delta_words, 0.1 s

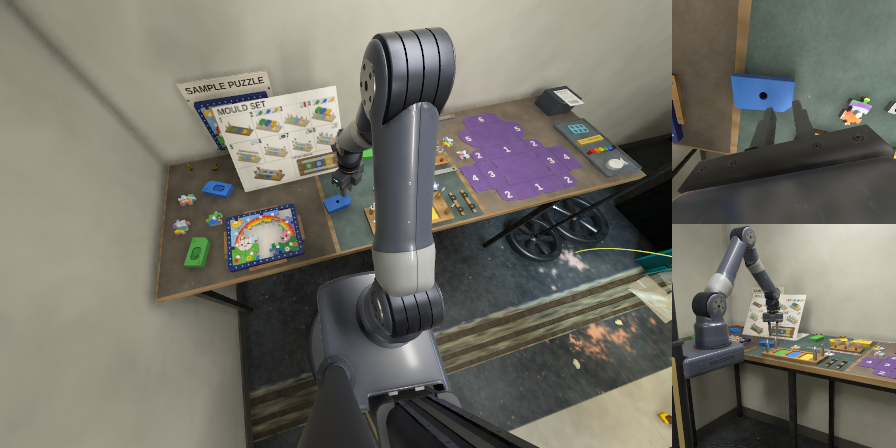R 41 661 483, 0 100 -1, 67 1 74, 26. Base. Camera 732, 0 89 47, 100 0 0

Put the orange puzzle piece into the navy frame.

R right 48 down 1 away 13 cw 1
